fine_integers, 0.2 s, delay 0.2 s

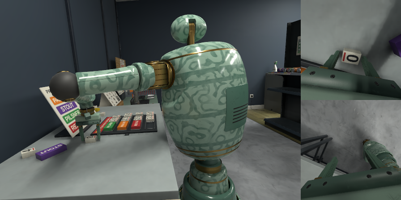R 397 -389 999, 0 0 -100, -99 -11 0, 85. L 386 425 872, 1 0 -100, 50 86 0, 68. Base. Camera -443 661 1188, 78 -59 -18, -61 -79 -7
39732,-38856,99931,23354,-20995,19,8479,38600,42503,87179,8175,30275,-19,6779,0,0,0

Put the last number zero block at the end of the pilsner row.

39747,-38863,99921,23350,-20980,22,8479,38616,42504,87207,8166,30267,-17,3479,-7,27,-4
